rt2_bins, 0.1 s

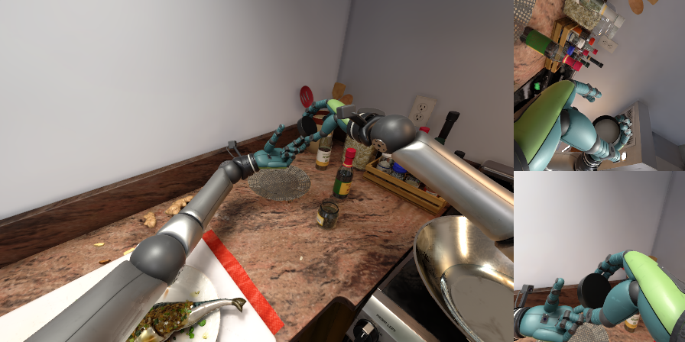R 726 -57 1223, 43 62 -66, 82 3 57, 55, tips 15 11 125, 24 81 125, 6 81 125, -10 41 57, -22 40 52. L 750 -21 1188, -4 -58 81, -49 72 49, 92, tips 14 7 124, 24 -100 126, 6 -100 126, -10 -41 61, -22 -40 55. Camera 138 11 1470, 82 10 -56, 12 -99 0

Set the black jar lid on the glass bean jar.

0 126 125 123 120 128 135 147 128 128 128 128 128 128 128 128 128 128 128 128 128 128 128 126 125 124 140 122 132 6 128 128 128 128 128 128 128 128 128 128 128 129 128 128 128
